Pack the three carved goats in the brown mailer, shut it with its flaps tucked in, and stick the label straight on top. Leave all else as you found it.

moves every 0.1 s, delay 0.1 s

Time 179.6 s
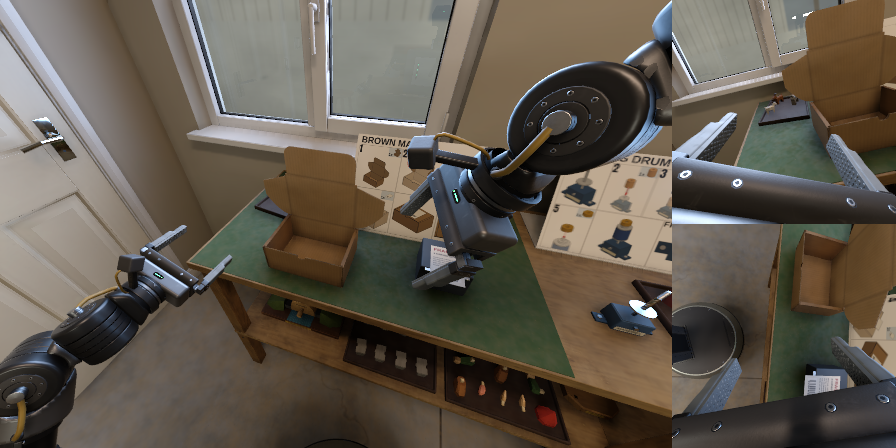C540 R532561308467590530501469595110e616488283 L432591340535507593583544465110e392634238

hold
R500498500 L500498500
R500493500e500494500 L500493500e500494500
R500487500e500486500 L500487500e501487499
R500480500e500480500 L500480500e501480499
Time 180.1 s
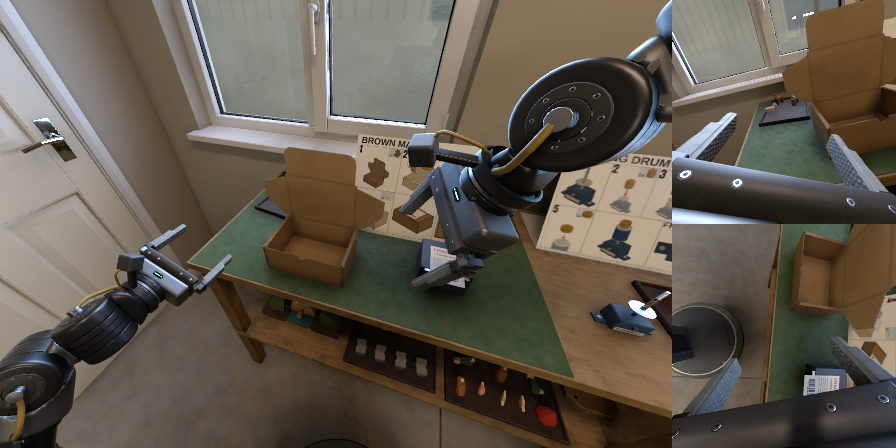C540 R532560308467590530501469595110e616488282 L432590340535507593583544466110e392635239

R500475499e500477499 L500475499e497476502
R500471500e501476497 L500471500e493472505
R500474500e501476498 L500473500e495474503
R500477500e500477500 L500477500e499477501
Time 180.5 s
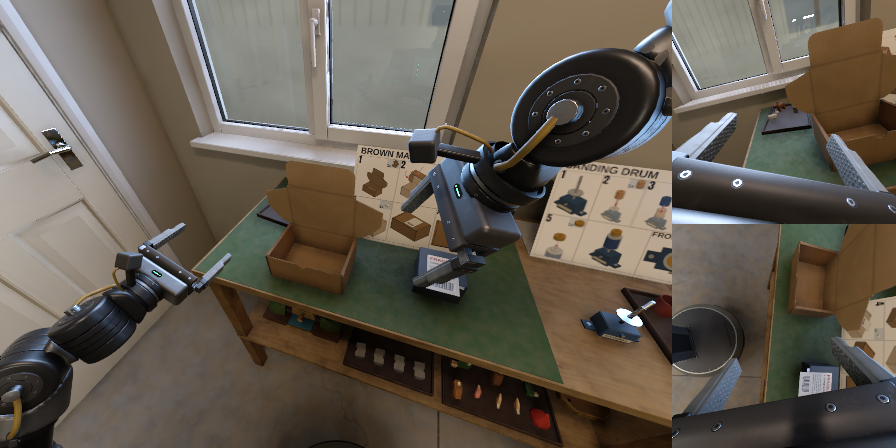C540 R532559308467590530501469595110e616488282 L432589340535507593583544466110e391634240

R500479500e500478501 L500479500e501478499
R500478500e500478500 L500478500e500478500
R500479500e500478500 L500479500e501479499
R500479500e500479500 L500479500e501479499
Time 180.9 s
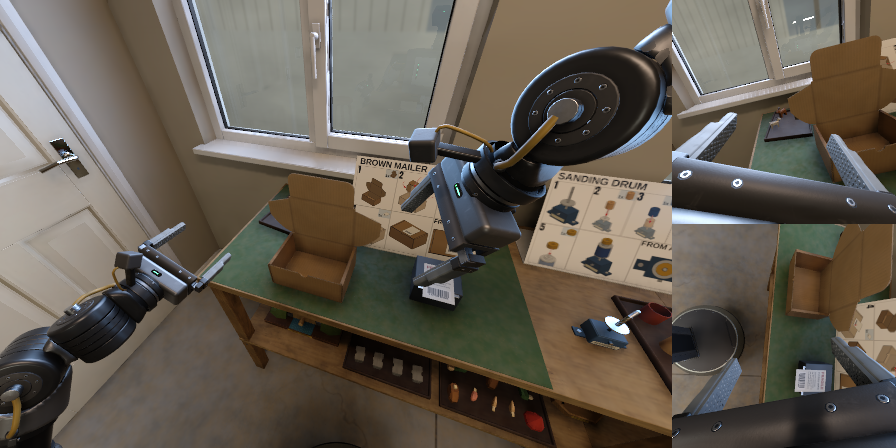C540 R532559308467590530501469595110e616487282 L432589340535507593583544465110e390633240

R500479500e500479501 L500479500e501479499
R500477500e500478500 L500477500e500478501
R500477500e500478500 L500477500e500478500
R500478500e500478500 L500478500e501478499
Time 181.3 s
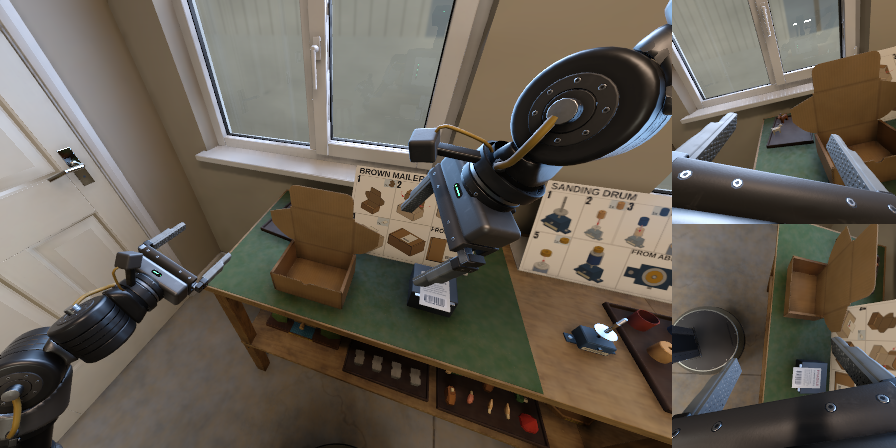C540 R532559308468590530501469595110e616488282 L432589340535507593583544466110e390634240

R500478500e500478500 L500478499e501478499
R500480500e500478501 L500480499e503479498
R500484500e499479503 L500484500e507483495
R500491499e499487503 L500491500e507489495
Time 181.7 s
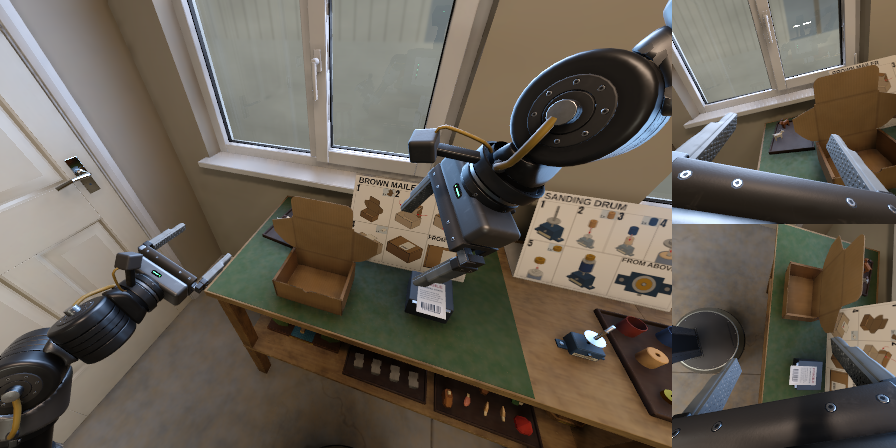C540 R532560309467590530501469595110e616488282 L432590340535507593583544465110e392634239

Re500495501
hold
hold
hold
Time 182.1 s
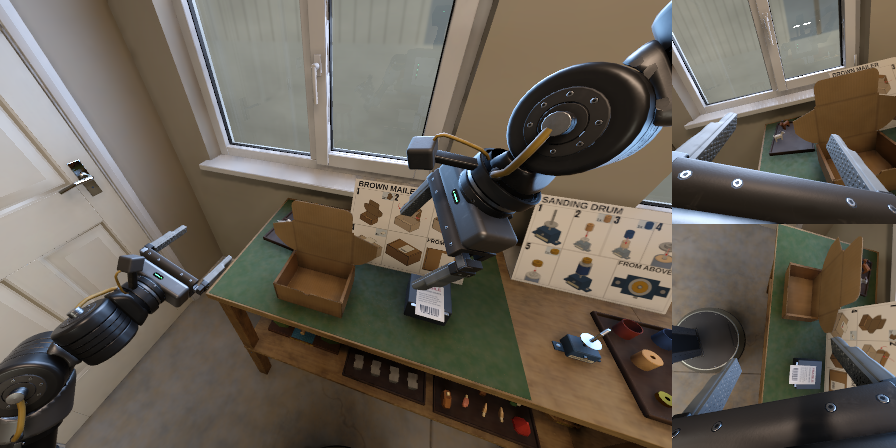C540 R532560308468590530501469595110e616488283 L431591340535507593583544466110e392634238

hold
L497502501498501501460
L491506502495502501460
L483512504490504503460
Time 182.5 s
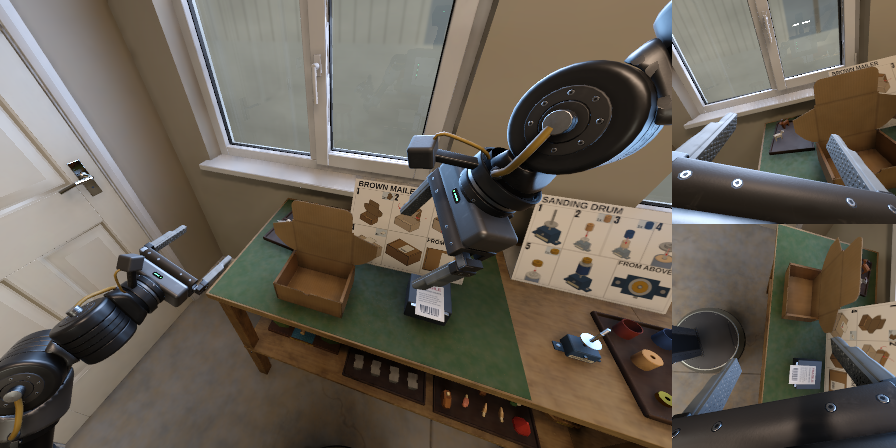C540 R532560308467590530501469595110e616488283 L431591341536509593582544464103e391634239

L476518505485505504460
R500500500 L471520505483506505462
L470522505482506505500
L470522505481506505500
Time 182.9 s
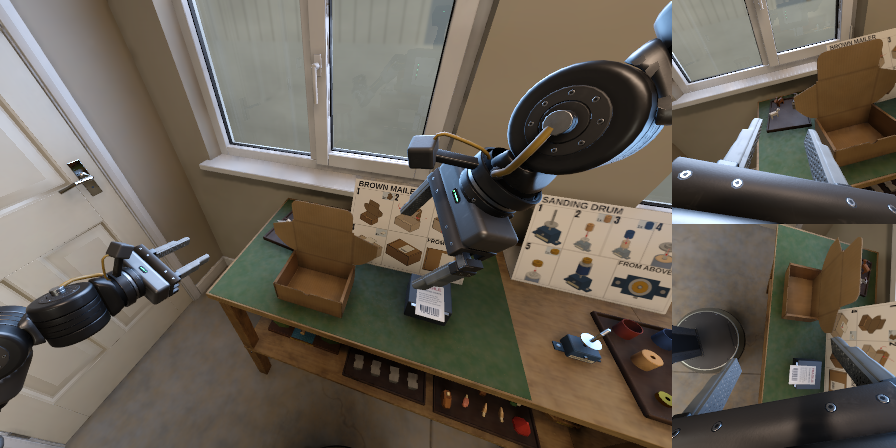C540 R532560308468590530501469595110e616488283 L421598342541529586577539450045e374620240

L469522505481506505500
L468522504481507505500
L469521504481507505500e477458516
L469521504481506505500e477452517
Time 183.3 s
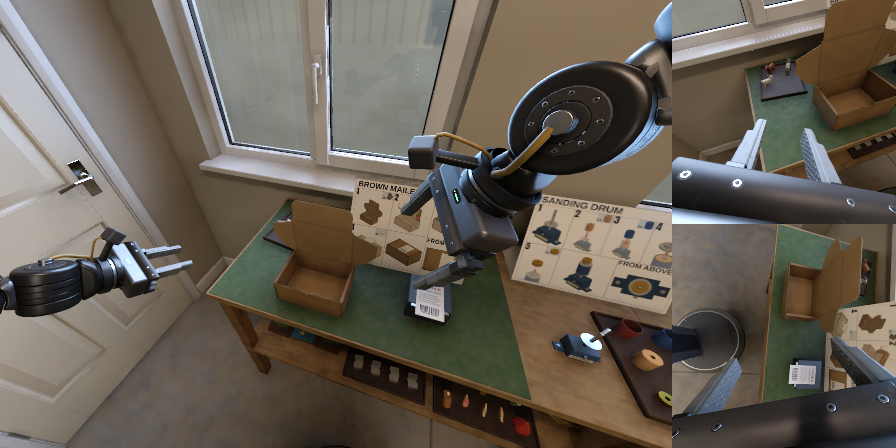C540 R532560308467590530501469595110e616488283 L409607344546552572570529434043e361604245

L469521504481506505500e480451519
L468521503481506505500e486456523
L468520503482506505500e494464528
L469519502482506505500e500470532
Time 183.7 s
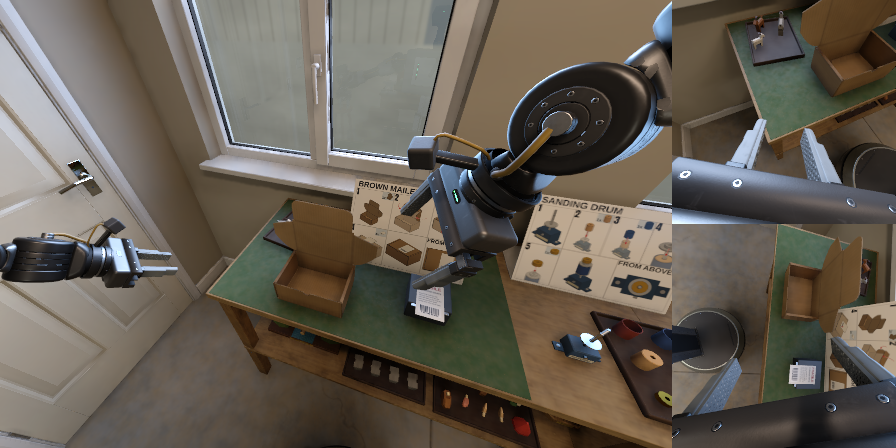C540 R532560308468590530501469595110e616488283 L396616346547572551562515423043e353586253

L472517502484506505500e504474534
L479513502487505504500e506480529
L486509501491503503500e505486520
L493504500e502491510
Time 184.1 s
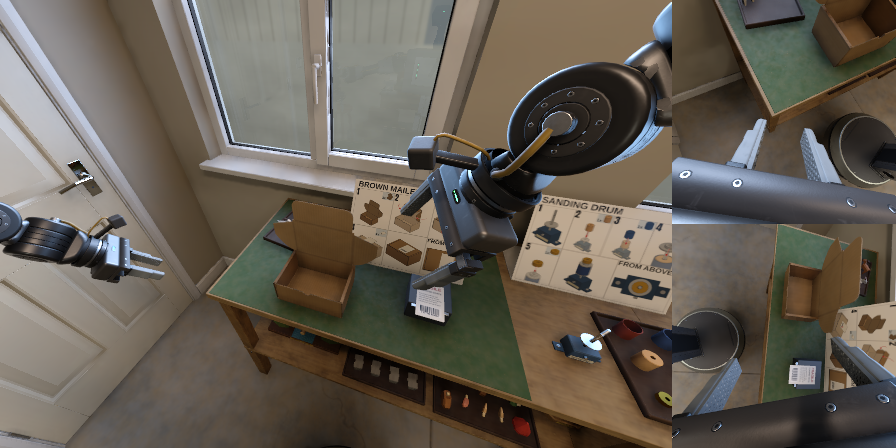C540 R532561308468590530501469595110e616488283 L386623347546583531555501417043e355574266

hold
L499500499500500501500
hold
L500500500
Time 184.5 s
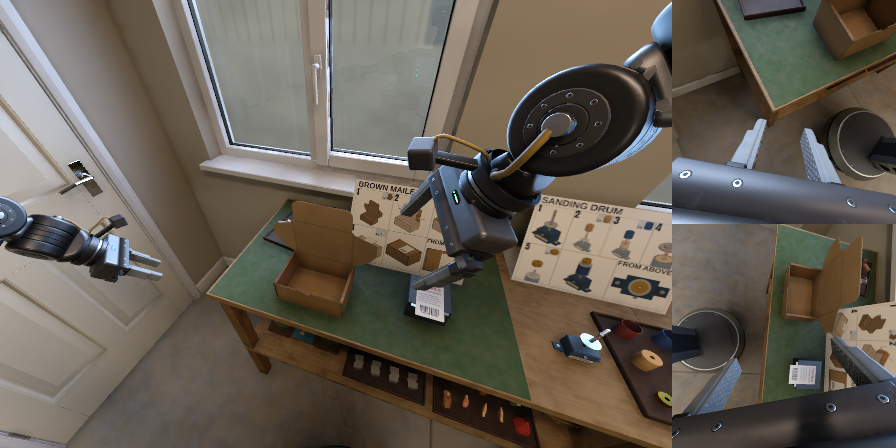C540 R532561308468590530501469595110e616488283 L385623347545584530555500416043e355573267

B500500502
B500500510
B500500521
R499499500 L499500499 B500500532
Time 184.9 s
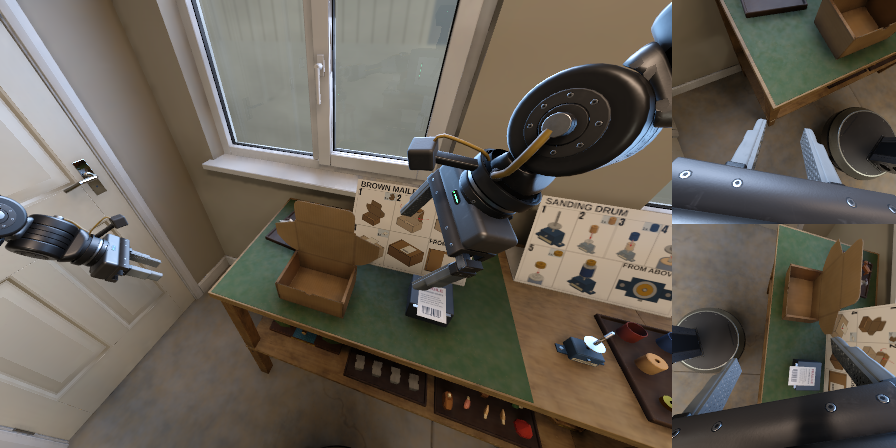C540 R532561308467590530501469595110e616488283 L385623347545584530555500416043e354573267

L498500499 B500500542
R498500500 L498500499 B500500552
B500500559
B500500566
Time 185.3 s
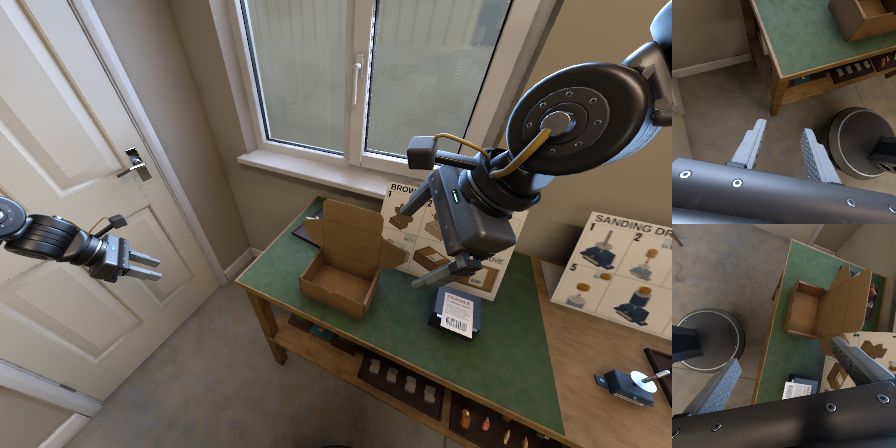C540 R532561308467590530501469595110e618488280 L385623347545584530555500416043e356573270

L500500499 B500500571
R499499500 L499500499 B500500576
B500500578
B500500579
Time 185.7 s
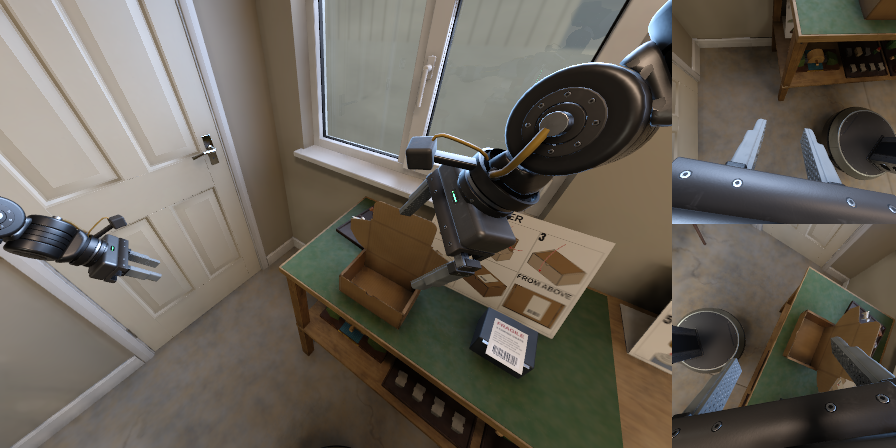C540 R532561309468590529501469595110e616488283 L384623347545584530555500416043e354573267

R500500499 B500500578
B500500577
B500500574
B500500568
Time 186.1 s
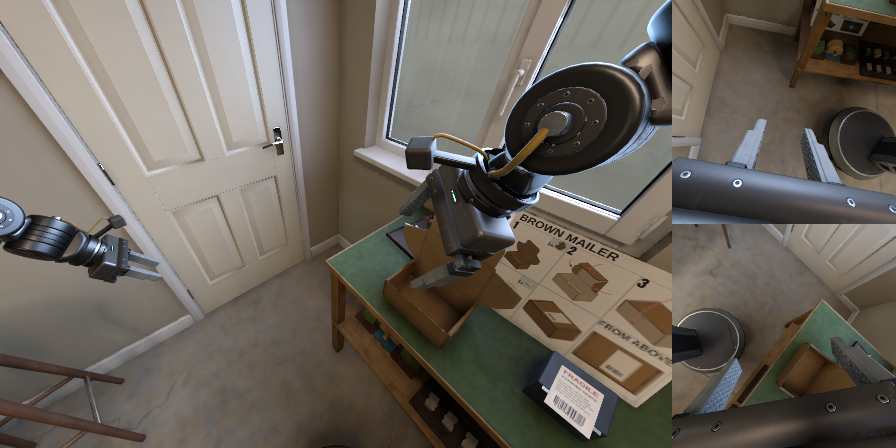C540 R532561309468590529501469595110e618488280 L384623347545584530555500416043e356573271

B500500561
B500500554
L502499500 B500500546
R502500500 B500500536
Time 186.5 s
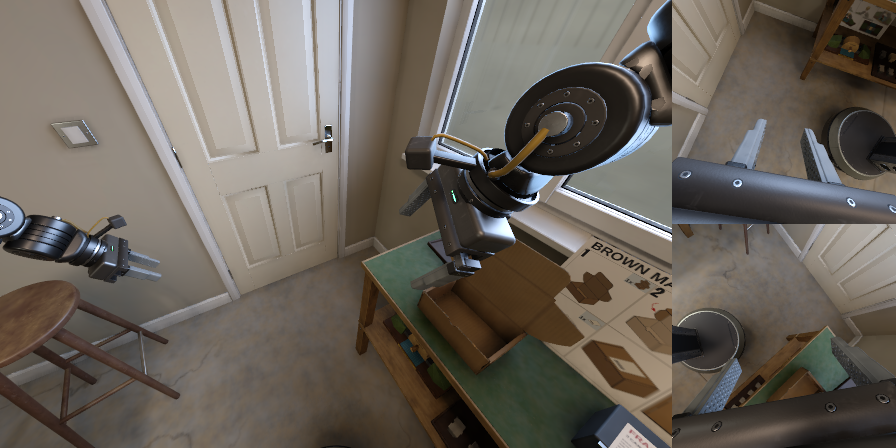C540 R532561309468590530501469595110e617488281 L384623347545584530555500416043e356573269

B500500526
L502500501 B500500515
R502500500 B502500505
B511500500
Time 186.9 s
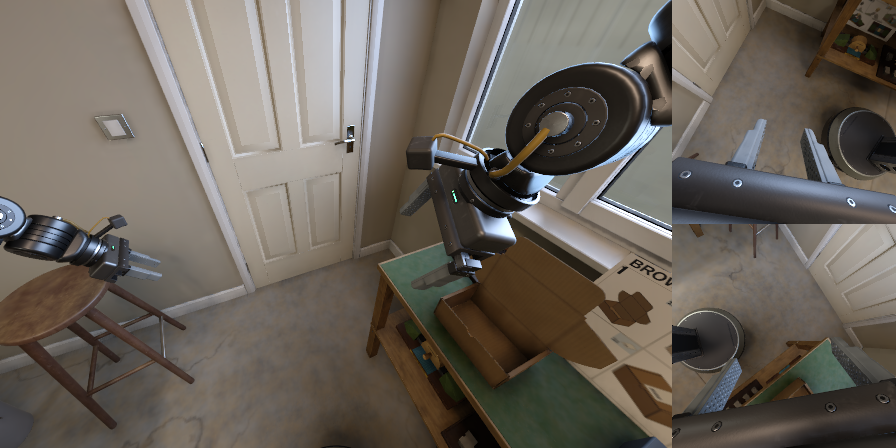C540 R532561309468590530501469595110e616488283 L385623347545584530555500416043e355573267

B525500499
B538500499
B549500499
R499502505 L500503505 B557500499
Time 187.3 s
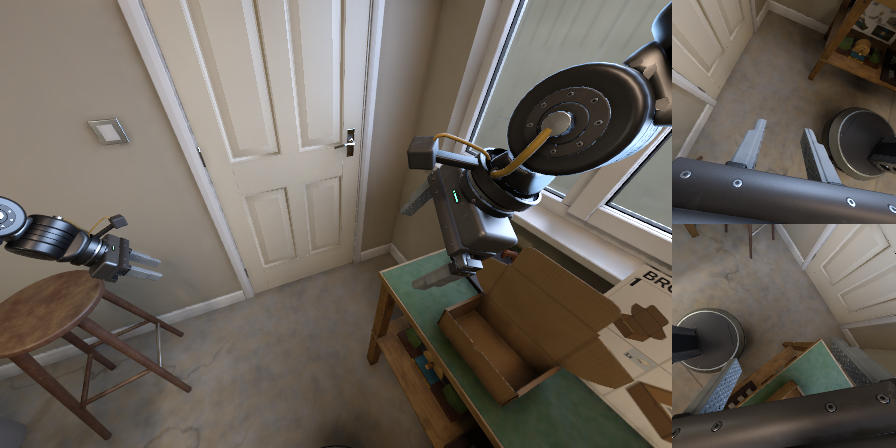C540 R532560309467590530501469595110e616488281 L385623347545584530555501416043e354573265

B561500500
B558500500
B554500500
B546500500
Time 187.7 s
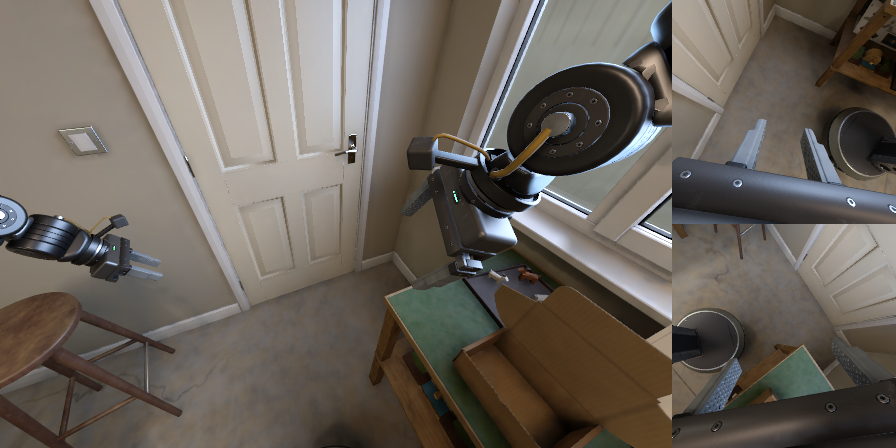C540 R532561308468590529501469595110e616488279 L385624347545584530555500416043e355573263

B535500500
B520500500
B507500499
B500500495
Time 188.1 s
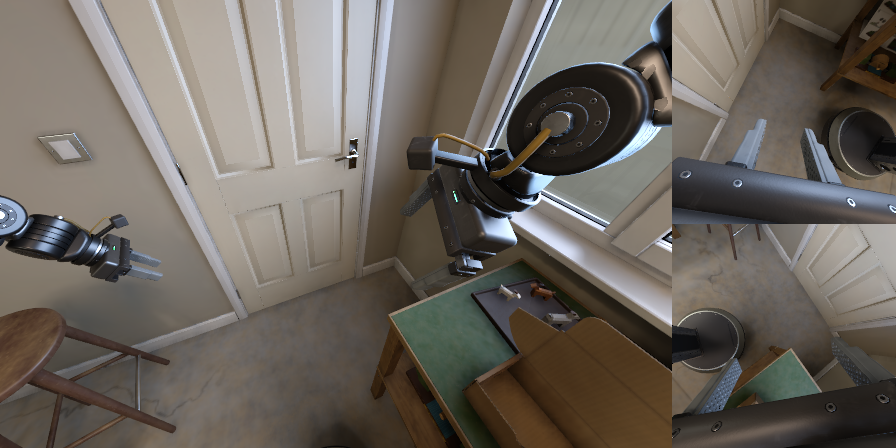C540 R532561308468590529501470595110e616488281 L385624346545584530555500416043e355573266

B499500488
B500500480
B500500473
B500500466
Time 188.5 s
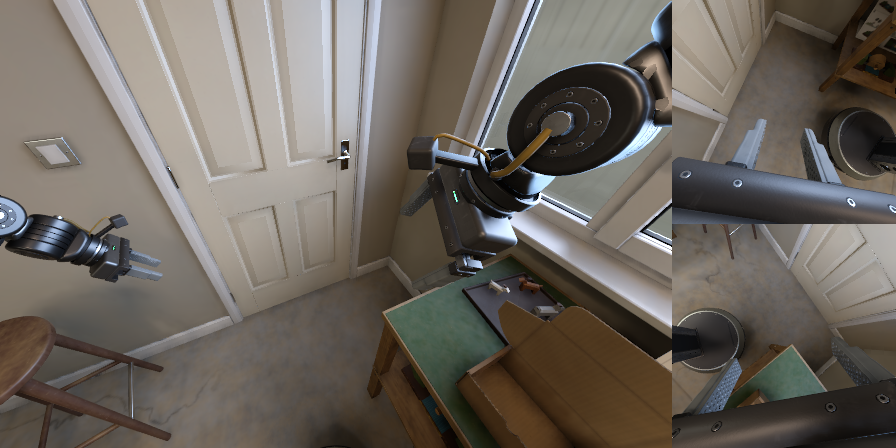C540 R532561309468590530501469595110e616488285 L385623347545584530555500416043e354573266

R502500500 L502499500 B500500460
B500500454
L501498499 B500500448
L501500501 B500500442
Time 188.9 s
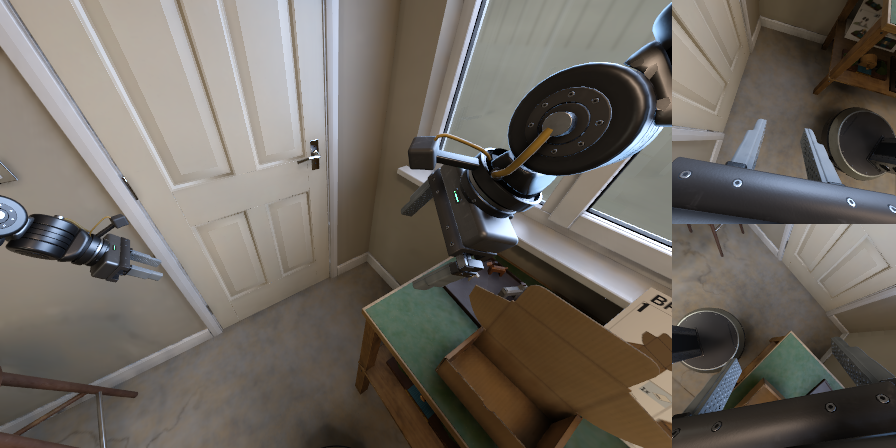C540 R532561309468590530501469595110e617488283 L385623347545584530555500416043e355573268

B500500437
B500500433
R501500499 B500500429
B500500424
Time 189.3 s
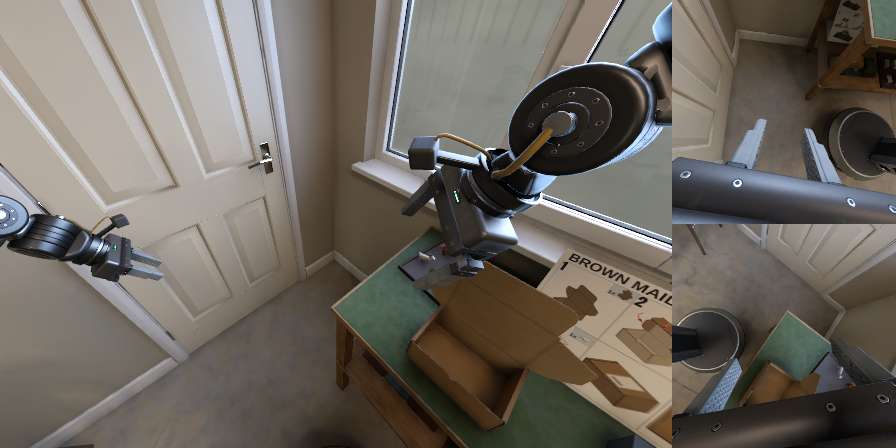C540 R532561308468590529501469595110e617488283 L385623347545584530555500416043e355573267

L501499500 B500500422
B500500419
B500500418
B500500416
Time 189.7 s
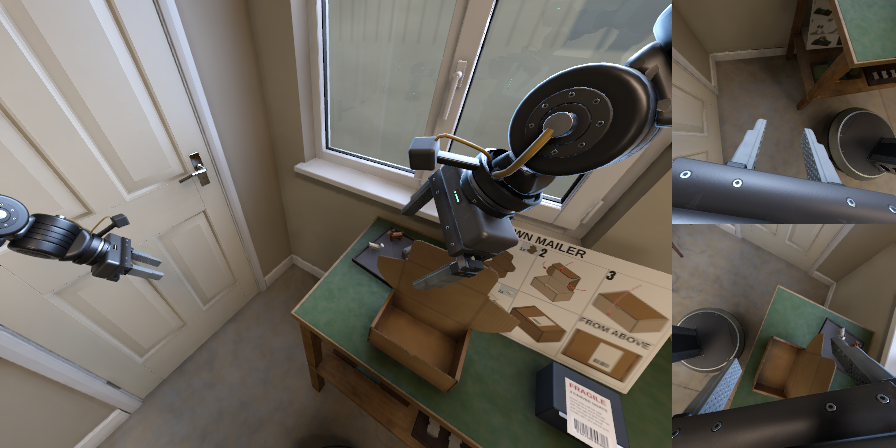C540 R532561308468590529501469595110e617488283 L385623347545584530555500416043e355573267

B500500416
B500500415
B500500415
B500500416
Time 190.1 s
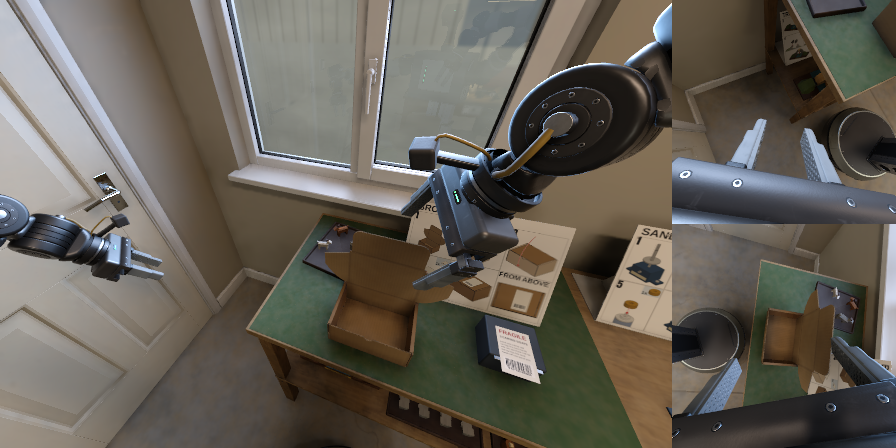C540 R532561308467590530501469595110e614488286 L385623347545584530555500416043e353573263

B500500420
B500500422
B500500423
B500500428
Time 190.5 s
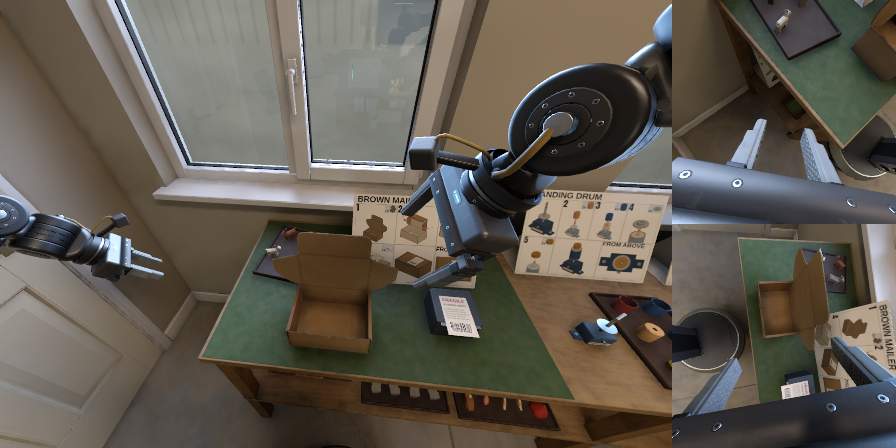C540 R532561308467590530501469595110e615488286 L385623347545584530555500416043e353573263

B500500433
B500500436
B500500442
L499500499 B500500448
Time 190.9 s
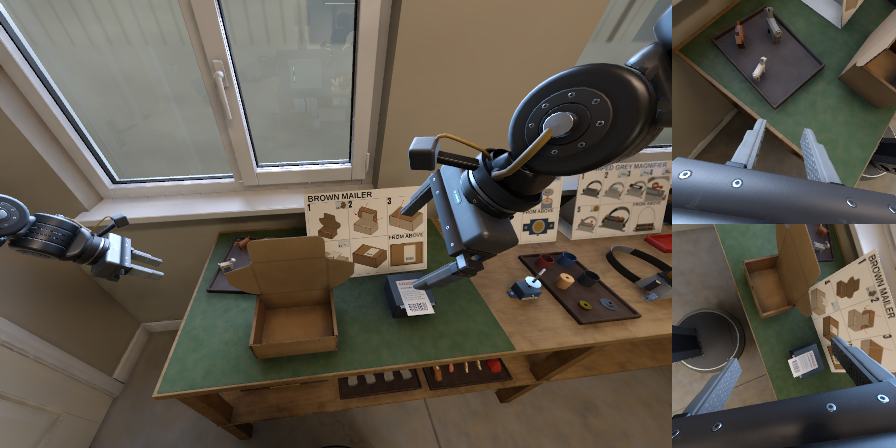C540 R532561308467590530501469595110e615488285 L385623347545584530555500416043e354573264

B500500453
B500500460
B500500466
L499500499 B500500473
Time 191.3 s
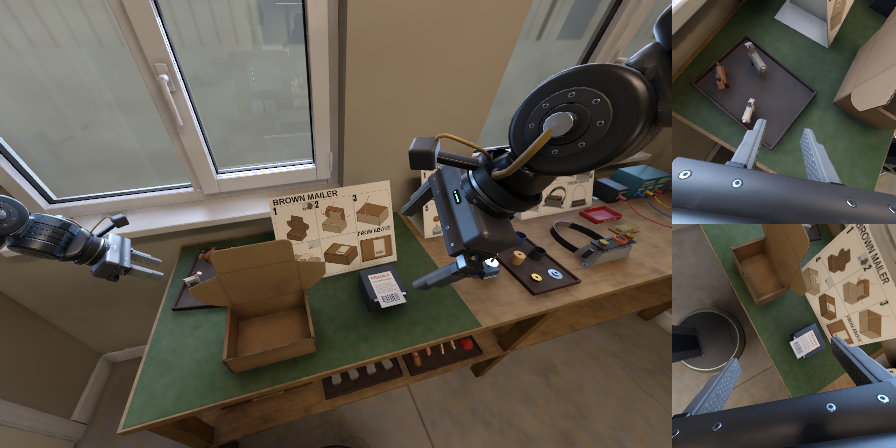C540 R532561308467590530501469595110e616488283 L385623347545584530555500416043e355573267

R499500500 B500500479
B500500487
L499500499
hold
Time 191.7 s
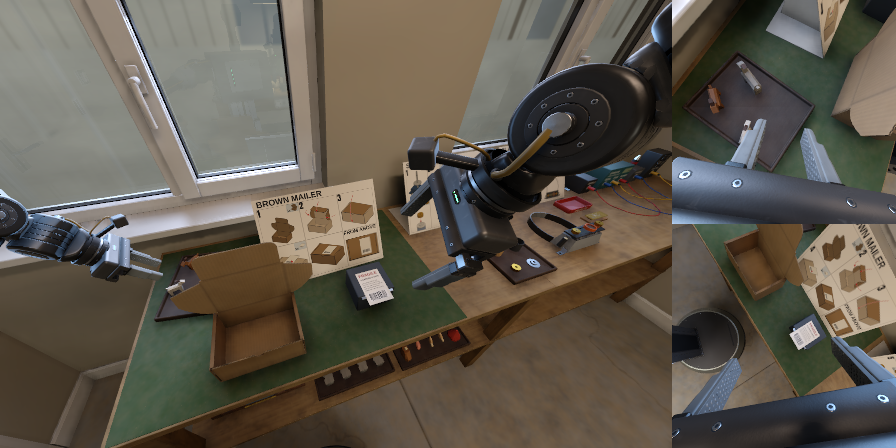C540 R532561308467590530501469595110e616488283 L385623347545584530555500416043e354573267

hold
hold
R500500500
hold
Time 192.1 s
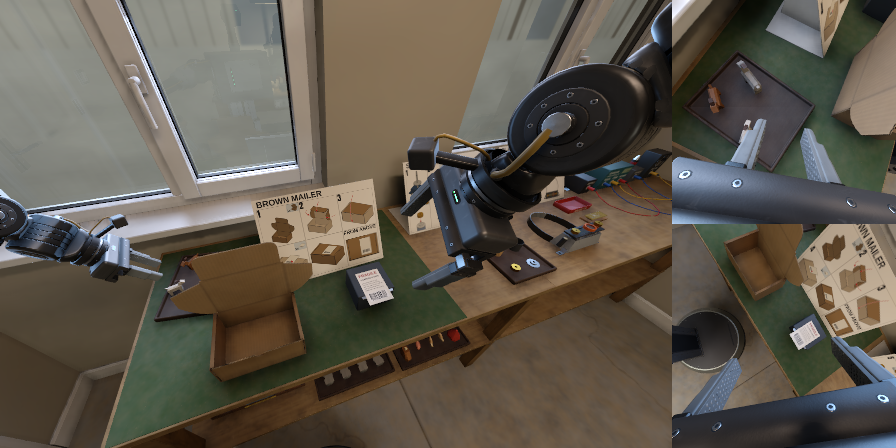C540 R532561308468590530501469595110e617488283 L385623347545584530555500416043e355573267

hold
L495504503
L489508507499501501500e502492508
L481515513499502502500e504486516
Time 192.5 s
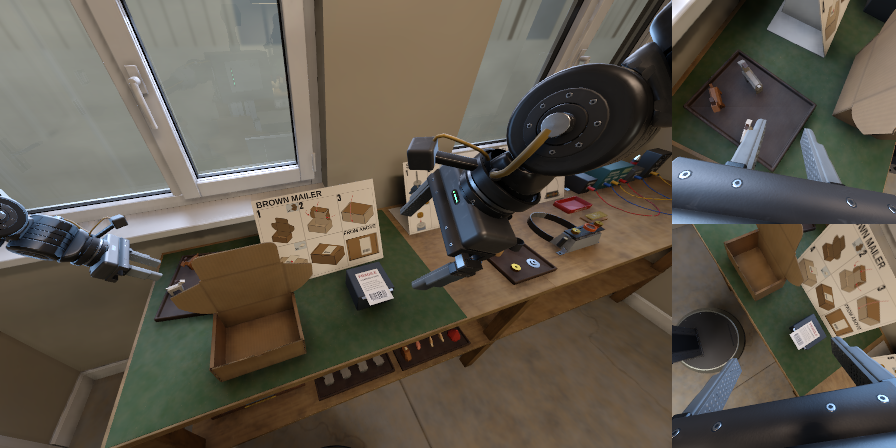C540 R532561309468590530501469595110e616488283 L383625348545584529555500416043e355573269

L473521519499502502500e509485526
L471528520498502502500e516488533
L474532519499502502500e520492536
L483533514499502503500e519497529
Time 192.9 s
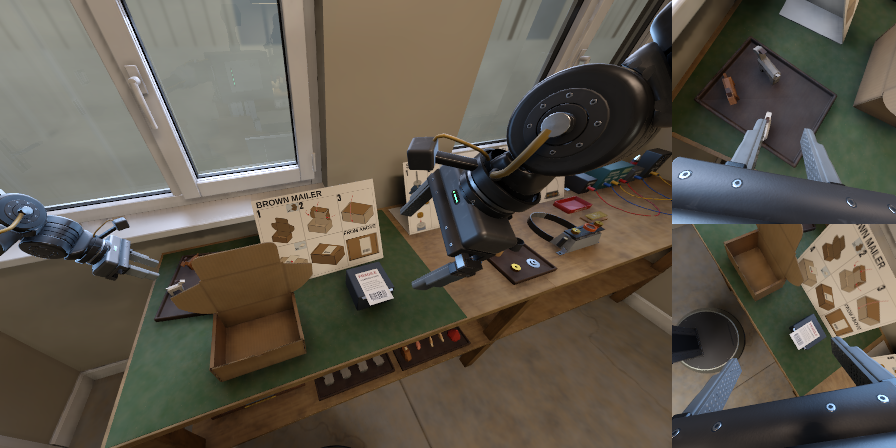C540 R532561309468590530501469595110e616488283 L374634355545586526552499415043e359568277

L491531509e515501519
L497525504e509505510
L500516502e504504503
L501509500
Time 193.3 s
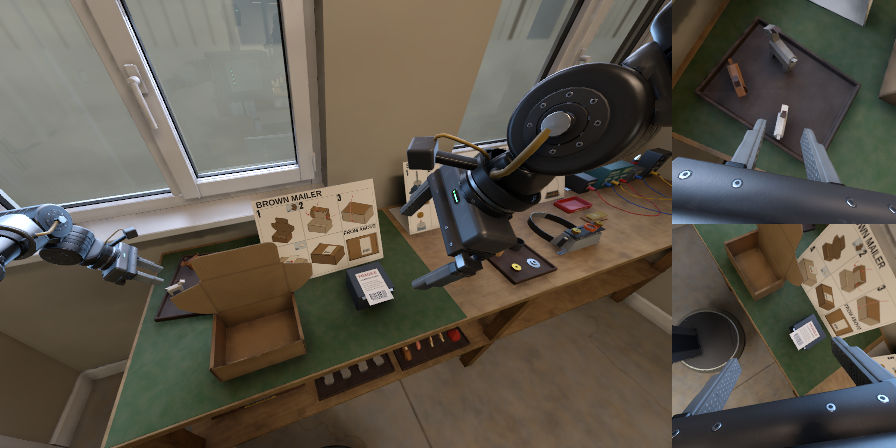C540 R532561308468590530501469595110e616488283 L370645358543587525551500414043e365568286

hold
hold
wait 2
L501503500
L501508501
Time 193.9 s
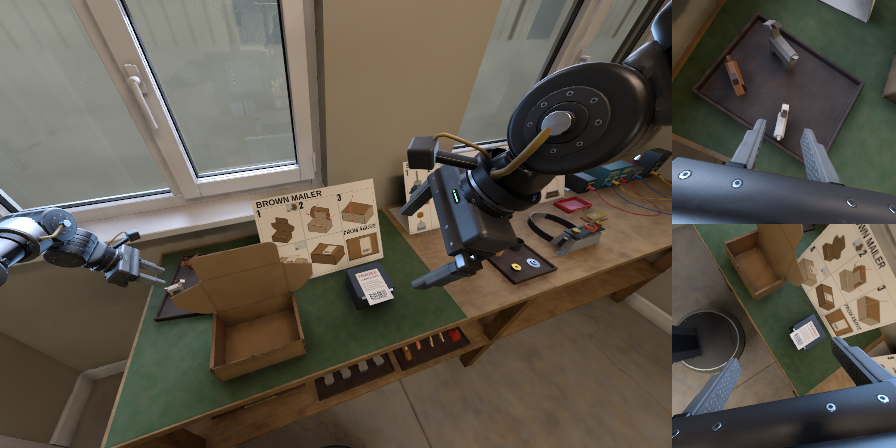C540 R532561309468590530501469595110e616488283 L370646358543587525551500414043e365569286

L503514502
L504519502e505507504
L504522502
L504523503
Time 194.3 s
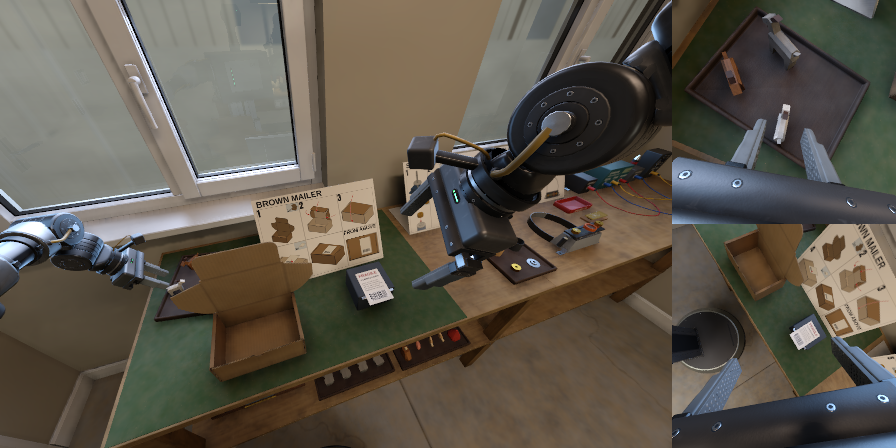C540 R532561308468590530501469595110e616488283 L371651359543587525551500414043e367571287

L505521503
L505517503e505506502
L503512502e503503500
L502507501501500500500e501503500
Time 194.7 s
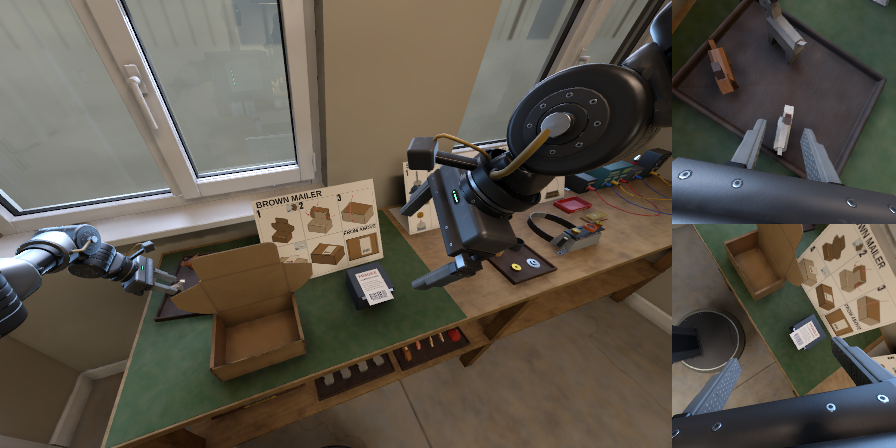C540 R532561308468590530501469595110e616488283 L373660360543587525551500414043e370575290

hold
hold
hold
hold
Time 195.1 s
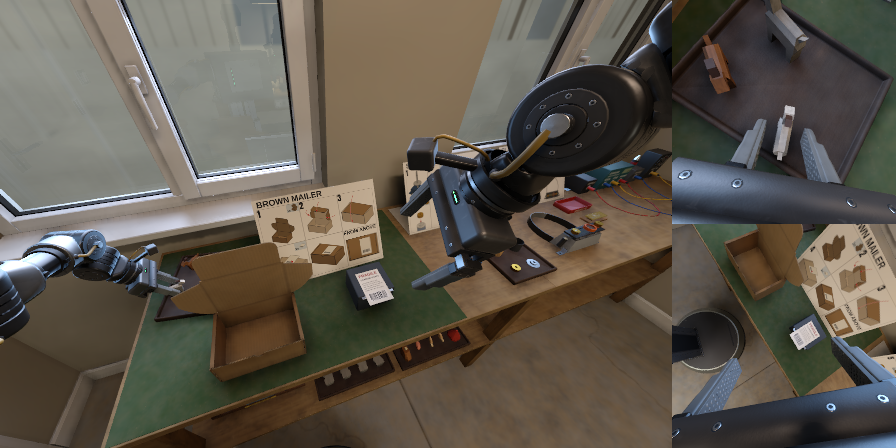C540 R532561308468590530501469595110e616488283 L374662360543586526551500414043e370576290

L500500500500500500465
hold
hold
hold
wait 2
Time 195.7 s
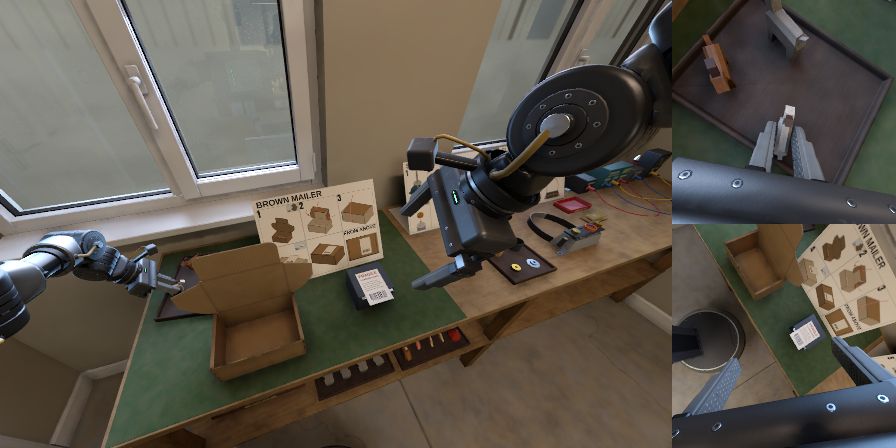C540 R532561308468590530501469595110e616488283 L374662360543586526551500414014e371576290

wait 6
L500496500
L500490500
L499479500
L498468498
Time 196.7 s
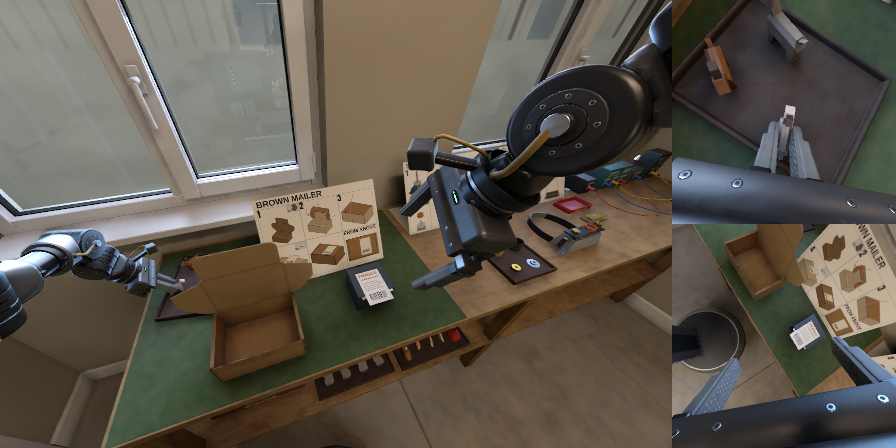C540 R532561308468590530501469595110e616488283 L374660360543586526551500414014e370575289

L497458495499499500500
L498454490
L504462481500497499500
L511472470500495499500
